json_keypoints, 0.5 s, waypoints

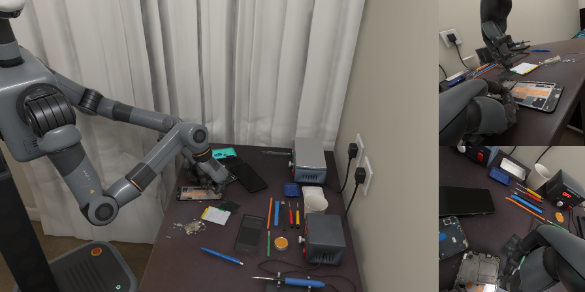R 469 -362 798, -12 24 -96, 47 -84 -27, 0, tips 18 33 124, 23 44 117, 6 44 75, -13 41 67. L 475 -232 732, -28 -29 -92, -24 94 -22, 0, tips 36 -78 95, 30 -110 121, 6 -40 65, -13 -37 59. Camera -87 -1131 1620, 50 66 -57, 79 -61 0
{"right": {"points": [483.3, -390.8, 913.4, 464.2, -353.9, 800.4, 473.7, -370.7, 795.1], "thumb": [18.2, 32.8, 124.3], "index": [23.4, 44.3, 117.4], "middle": [5.6, 43.5, 75.3], "ring": [-13.1, 40.7, 66.6]}, "left": {"points": [508.1, -197.8, 841.8, 472.2, -222.7, 729.6, 477.1, -241.6, 734.0], "thumb": [35.6, -77.8, 94.6], "index": [29.5, -110.1, 120.6], "middle": [5.6, -40.5, 64.9], "ring": [-13.0, -37.3, 59.3]}}

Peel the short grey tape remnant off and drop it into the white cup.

{"right": {"points": [535.1, -449.8, 970.4, 525.1, -431.1, 851.8, 537.9, -447.1, 850.0], "thumb": [19.0, 34.7, 123.6], "index": [23.4, 43.2, 116.9], "middle": [5.6, 44.0, 75.2], "ring": [-13.1, 40.9, 66.7]}, "left": {"points": [508.2, -199.9, 832.1, 471.5, -219.8, 719.1, 476.4, -238.8, 722.7], "thumb": [35.9, -77.5, 94.8], "index": [30.5, -95.8, 123.8], "ring": [-12.9, -37.1, 59.2]}}
